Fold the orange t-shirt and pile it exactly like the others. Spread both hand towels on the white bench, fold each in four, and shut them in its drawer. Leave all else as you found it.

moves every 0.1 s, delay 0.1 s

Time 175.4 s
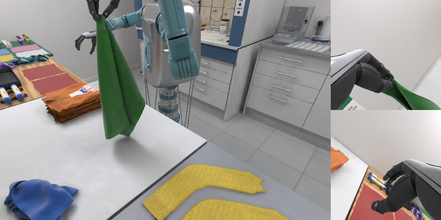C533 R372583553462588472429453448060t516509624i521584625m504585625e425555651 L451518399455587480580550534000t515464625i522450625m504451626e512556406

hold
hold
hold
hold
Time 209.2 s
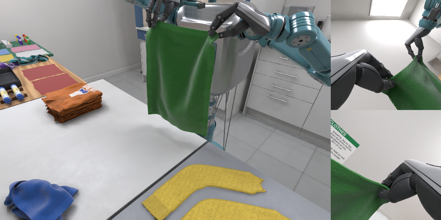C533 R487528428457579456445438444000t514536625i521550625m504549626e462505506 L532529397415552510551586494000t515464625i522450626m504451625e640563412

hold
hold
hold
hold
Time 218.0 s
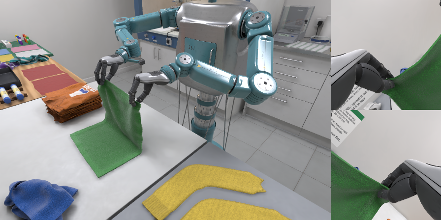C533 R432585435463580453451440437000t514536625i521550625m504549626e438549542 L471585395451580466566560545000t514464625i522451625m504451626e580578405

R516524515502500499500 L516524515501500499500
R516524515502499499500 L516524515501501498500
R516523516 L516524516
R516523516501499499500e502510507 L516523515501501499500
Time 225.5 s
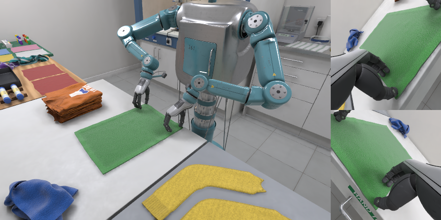C533 R467634472500600500445500417040t515519624i521574625m504574625e440562550 L508634424500600500590500544040t515481624i521426625m504426625e599588411

L500502500
R500501500
hold
Rm500500501
Rt500505500i500496500m500496500 Lt500495500i500505500m500504500
R499501499 L499501500
R498501498i500496500m500495500 L498502499m500504500
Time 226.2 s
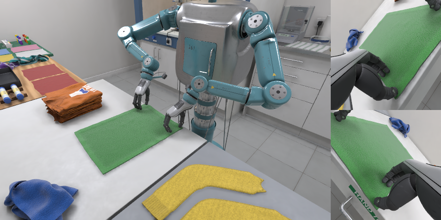C533 R467634472500600500445500417039t515520624i521574625m504573625e441563550 L507634424500600500590500544039t515480624i521427625m504427625e600588412

R498501498t500504500i500496500m500496500 L498502499t500496500i500505500m500504500
R498501498t500504500i500496500m500496500 L498501499i500505500m500504500
Ri500496500m500496500 L498501499t500496500m500504500
R499501498t500504500i500496500m500496500 Lt500496500i500505500m500504500
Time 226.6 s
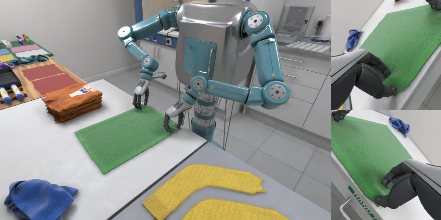C533 R466634471500600500445500417029t515525624i521569625m504568625e441563550 L506634423500600500590500544028t515475624i521433625m504432625e599588412

R499501498t500504500i500496500m500496500 L499502499t500496500i500505500m500504501
R498501498t500504500i500496500m500496500 L498502498t500496500i500505500m500504501
R498501498t500504500i500496500m500496500 L498501498t500496500i500505500m500504500
R498501498t500504500i500495500m500496500 Lt500496500i500505500m500505500
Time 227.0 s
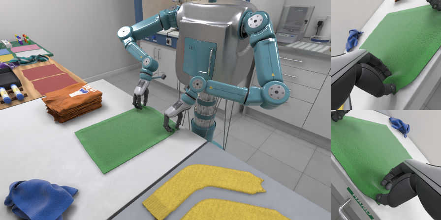C533 R466634470500600500445500417020t515529624i521564625m504563625e441563549 L505634423500600500590500544018t515471624i521438626m504438625e598589412

Rt500504500i500495500m500496500 L499502499t500496500i500506500m500505500
R499501498t500504500i500495500m500496500 L498502498t500496500i500506500m500505500
R498501498t500505500i500495500m500496500 L498502498t500495500i500506500m500505500
Rt500505500i500495500m500496500 L499502499t500494500i500507499m500505500
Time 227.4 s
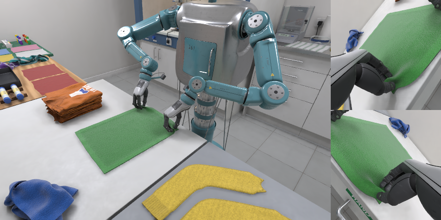C533 R465634470500600500445500417011t515532625i521559625m504558625e441563549 L505634422500600500590500544009t515468625i521444626m504443625e597589412

R499501499t500506500i500494500m500495500 Lt500493500i500507499m500505500
Rt500507499i500494499m500495500 L500502500t500498499i500507498m500506500
Rt500507499i500494499m500495500 Li500503499m500506500
Ri500494499m500495500 Lt500495498i500503499m500504499
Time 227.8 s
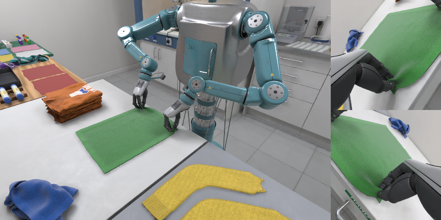C533 R465634469500600500445500417003t516536625i521554626m504554625e441563548 L504634422500600500590500544006t515468626i521447626m504448626e597588412

Rt499502499i500494499m500494500 Lt500488497i499505498m500501498
Rt500506498i499497499m500498499 Lt501484496i499508497m501501498
Rt500511497i499494498m501497498 Lt501483496i499509497m501502498
Rt501516496i499492497m501497498
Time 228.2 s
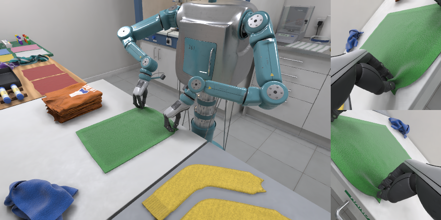C533 R465634469500600500445500417000t516535625i522551626m504550626e441563548 L504634422500600500590500544004t515467625i521448626m504449625e597589412

hold
Rm500496498 Lm500504498
hold
R499499500 L500499499
R499494499 L499494499
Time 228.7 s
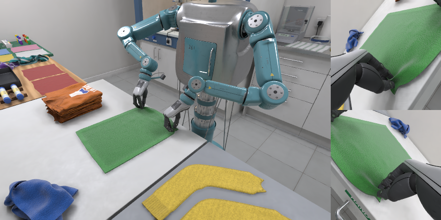C533 R465634469500600500445500417000t516537625i522552626m504551626e441563548 L504634422500600500590500544002t515465625i521448626m504448626e597588412

R498489499t500514495i498490496m501495498 L499489498e497494495
R498486499 L498486498e496493494
R498485498 L498486498
R498486498 L498486498
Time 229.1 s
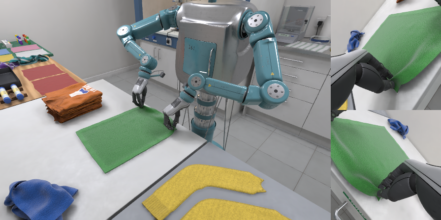C533 R464630469500600500445500417000t516537625i521552626m504550626e440561549 L504630422500600500590500544002t515465625i522448626m504448625e596587410

R498489499 L499489498
L500494499
hold
hold
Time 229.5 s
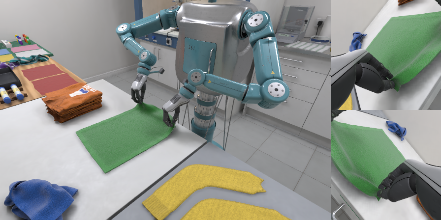C533 R464626468500600500445500417000t516537625i521552626m504550626e439559549 L503626421500600500590500544002t515465625i522448626m504448625e595585409

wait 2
R499495498 L498495499500499500500
R497489497501501499500 L496490498
R495485496501502499500 L495486496500498499500
R494484495501502500500e497488495 L494484495501498499500
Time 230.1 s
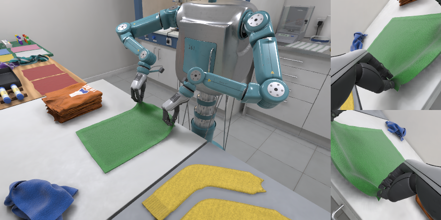C533 R463624468500600500444501417000t516537625i521552626m504550626e439557549 L503624421500600500589500545002t515465625i522448626m504448625e594585408

R492482493501503500500e497486494 L492481493501498499500
R490480491501503499500 L490480492501497499500
R488480490501503499500 L488480490501497498500
R487481489502503499500 L486481488501497498500
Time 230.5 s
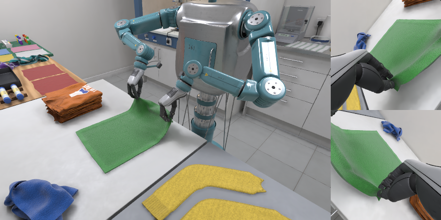C533 R460616465501600502441502419000t516537625i521552626m504550626e438552547 L500616418502600501588498548002t515465625i522448626m504448625e589582407

R485482487502504499500 L485481486501496498500
R483483486502503499500 L484483486501496498500
R483486486501503498500 L483486485501497498500
R483488486501503498500 L483488486500498499500
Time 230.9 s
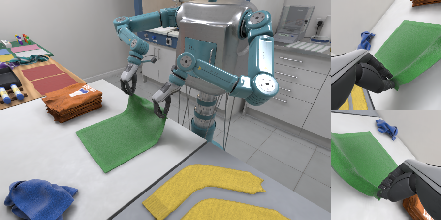C533 R454609460503600504437505422000t516537625i521552626m504550626e437548543 L493609413505600503585495553002t515465625i522448626m504448625e580579405

R485491487501502499500 L485491487500498499500
R486493488501502500500 L486493488501498499500
R488495490501502500500e501493491 L488495489501498499500
R490496492 L490496491
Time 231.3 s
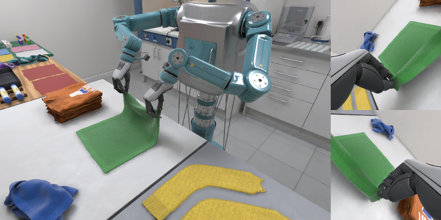C533 R448605454505600506435508425000t515537625i521552626m504550626e438546540 L487605407507600504583492555002t514465625i522448626m504448625e573575405

R494498495 L494497495500499500500
R498499498
hold
hold
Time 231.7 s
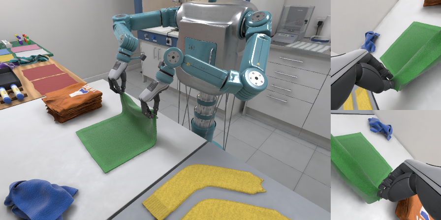C533 R445603452505600506434508425000t515537625i521552626m504550626e438544538 L484603405507600505582491556002t514465625i522448626m504448625e570574405

hold
hold
hold
R500501500
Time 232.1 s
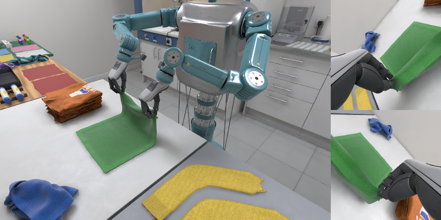C533 R445603452505600506434508425000t515537625i521552626m504550626e438544538 L484603405507600505582491556002t514465625i522448626m504448625e570574405

hold
hold
hold
B504500500
